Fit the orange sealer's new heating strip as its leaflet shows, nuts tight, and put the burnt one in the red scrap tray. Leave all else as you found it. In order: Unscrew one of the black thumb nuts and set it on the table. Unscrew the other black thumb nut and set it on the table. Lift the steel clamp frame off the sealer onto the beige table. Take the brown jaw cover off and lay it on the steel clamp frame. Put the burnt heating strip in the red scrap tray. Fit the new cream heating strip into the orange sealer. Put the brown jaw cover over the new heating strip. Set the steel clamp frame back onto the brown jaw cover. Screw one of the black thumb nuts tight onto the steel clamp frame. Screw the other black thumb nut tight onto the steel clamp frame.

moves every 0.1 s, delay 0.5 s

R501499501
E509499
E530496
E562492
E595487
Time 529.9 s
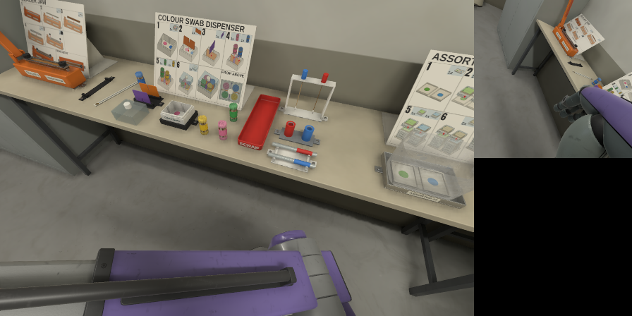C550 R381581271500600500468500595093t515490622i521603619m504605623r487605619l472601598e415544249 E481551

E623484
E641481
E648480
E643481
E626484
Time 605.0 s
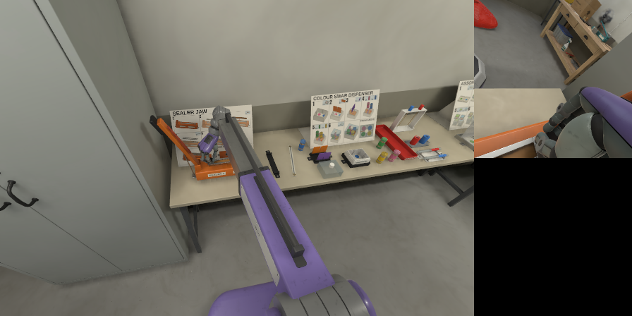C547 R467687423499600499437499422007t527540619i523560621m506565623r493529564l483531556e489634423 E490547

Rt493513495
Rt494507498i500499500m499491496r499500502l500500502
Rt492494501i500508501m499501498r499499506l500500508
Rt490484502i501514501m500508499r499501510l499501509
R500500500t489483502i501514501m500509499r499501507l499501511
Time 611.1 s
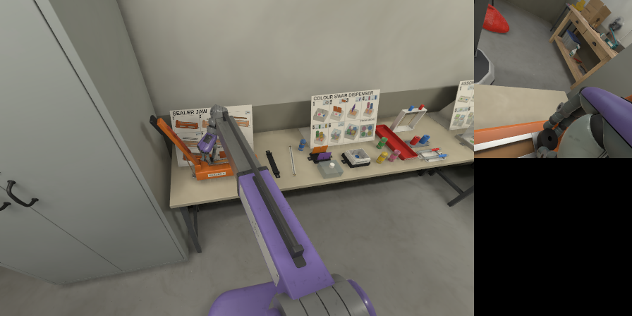C547 R466687424500600500445500417021t515527621i524563623m506562623r492528564l483531556e486634425 E490547

R503484493501553500500t500514496
R504487487500558500500t500516495i499493498m499490496
R505492479500561500500t501519494i499492498m499488495
R506496474501561501500
R507498470501562501500
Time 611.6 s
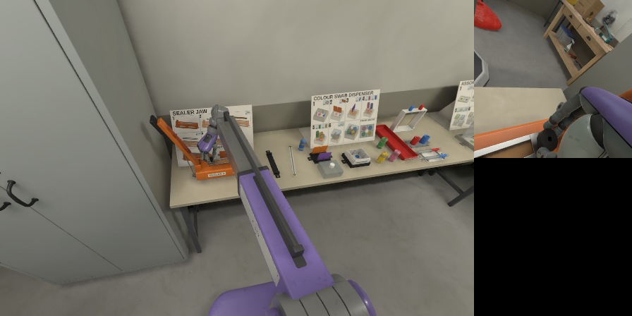C547 R466686424501600500434500425021t515527621i524563622m507562623r492528564l483531556e489633423 E490547

R507498470501561500500i498492498
R507498469501561500500
R506500471501560500500
R506503474501559500500
R504511479502550500500
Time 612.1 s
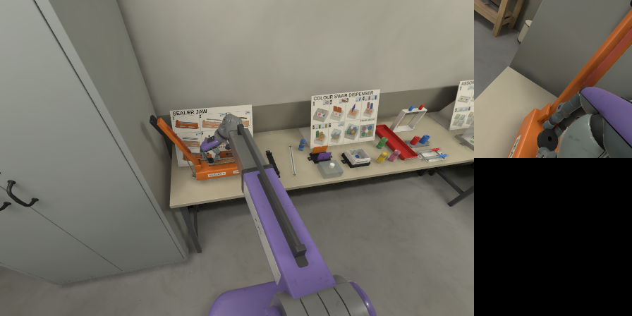C547 R468682417501600499400502510021t515527621i524563622m506562623r492528564l483531556e502629395 E490547

R503524484502532500500
R503539489501515499500
R502551494500505499500
R502551498
R501541499
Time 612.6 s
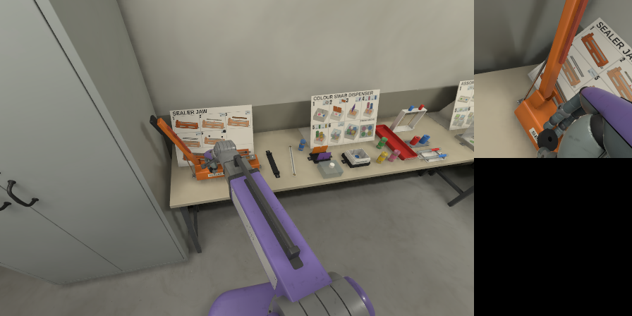C547 R470682404500600497455502589021t515527621i523563623m506562623r492528564l483531556e496629359 E490547

R501529500
R501520499
R501513499t501513496i499495499m500491497
R501506499
R501501500
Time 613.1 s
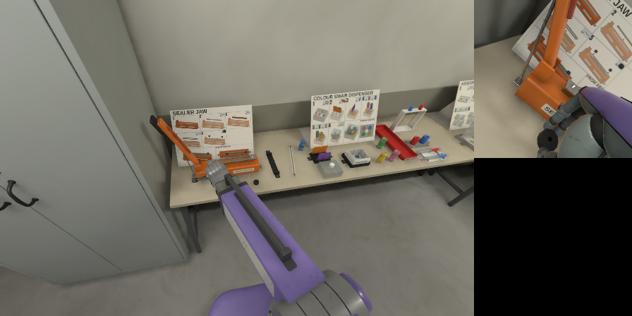C547 R471701399500600499483501599021t515527621i523563623m506562623r492528564l483531556e491644351 E490547

hold
hold
hold
R501500500t500511497i499496499m500493497
Rt500504499i500498500m500497499r500500499
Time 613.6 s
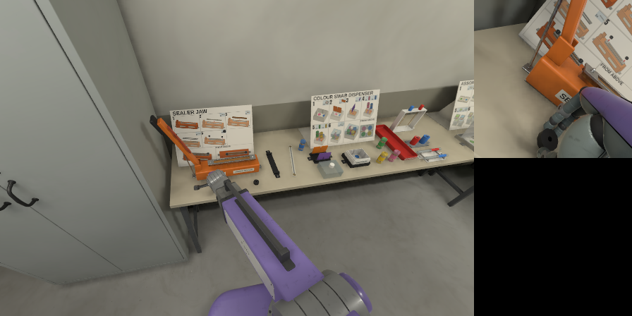C547 R471711399500600499483501599021t515527621i523564623m506563623r492528564l483531556e491652352 E490547

Rt500499500i500501500m500501500r499500500
Ri500501500r499500500
R501499500t500499500i500501500m500501500r500500499
R501498500i500501500m500501500r501500500
R501497500t500498500i500504500m500503500
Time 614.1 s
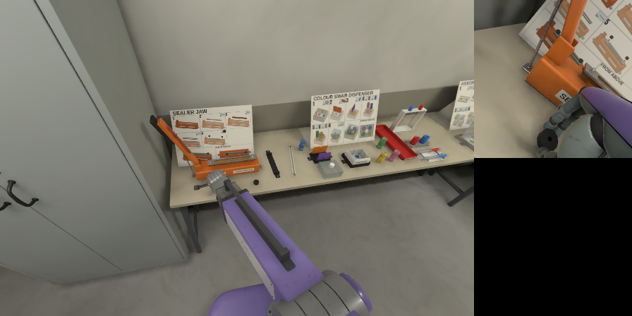C547 R471711399500600499483501599022t515527621i523564623m507563624r492528564l483531556e491652352 E490547

R501494499t500494500i500507500m500508500r500500503l500500502
R501485499t500491500i500510500m500513499r499501506l500500508
R501473499t500493500l500500506
R500458500t500497500i500505499m500506499r499502509l500501509
R501448501t500500501i500502500l500500503
